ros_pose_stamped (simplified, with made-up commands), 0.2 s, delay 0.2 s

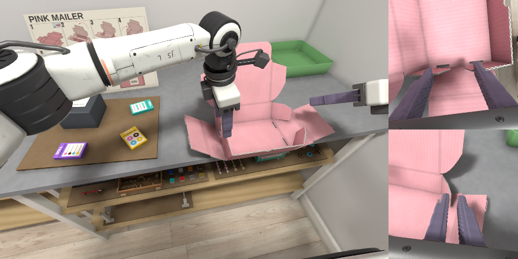R 480 -420 938, 68 23 -69, 16 -97 -16, 15. L 486 -148 883, 7 -17 -98, -100 -4 -6, 69. Base. Head -9 49. Camera 147 -11 1258, 65 -10 -75, -15 -99 0
right_pose: {position: {x: 0.4802, y: -0.4203, z: 0.9377}, orientation: {x: -0.919, y: -0.046, z: -0.377, w: 0.105}}
right_gripper: {position: 0.0149}
left_pose: {position: {x: 0.4856, y: -0.1484, z: 0.8828}, orientation: {x: 0.716, y: -0.692, z: 0.087, w: 0.038}}
left_gripper: {position: 0.0691}
base: {forward: 0.0000, left: 0.0000, turn_left: 0.000}
head: {pan: -0.149, tilt: 0.850}

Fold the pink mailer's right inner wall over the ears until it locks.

right_pose: {position: {x: 0.4867, y: -0.5131, z: 0.8966}, orientation: {x: -0.931, y: 0.030, z: -0.343, w: 0.124}}
left_pose: {position: {x: 0.4838, y: -0.1487, z: 0.8758}, orientation: {x: 0.716, y: -0.692, z: 0.083, w: 0.037}}
left_gripper: {position: 0.0698}
base: {forward: 0.0001, left: 0.0000, turn_left: 0.000}
